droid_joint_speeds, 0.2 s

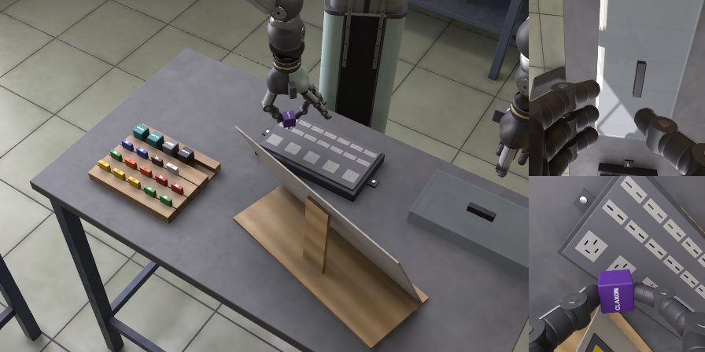R joints 98 39 -120 119 -63 -6 60, 426 -176 988, -1 4 -100, -30 95 4, 22, tips 0 -21 144, 23 86 142, 0 19 146, -23 86 142. L joints 105 33 -123 82 -71 17 -70, 587 278 1055, -6 3 -100, 89 -45 -7, 29, tips 0 24 145, 23 -23 147, 0 -23 147, -23 -23 147. Torso joints 880. Base. Camera 1553 -99 2075, -65 -8 -76, -11 99 -1

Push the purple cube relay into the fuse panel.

[0.04, -0.38, 0.00, -0.28, 0.04, 0.21, -0.98, 0.95, 0.000, 0.005, -0.002, 0.000, 0.000, 0.000, 0.000, -0.007, -0.005, 0.000, 0.000, 0.000, 0.01, 0.00, 0.00, 0.00, -0.01, 0.01, 0.00, 0.76, 0.000, 0.000, 0.000, 0.000, 0.000, 0.000, 0.000, 0.000, 0.000, 0.000, 0.000, 0.000, -0.005, 0.000, 0.000, 0.00]
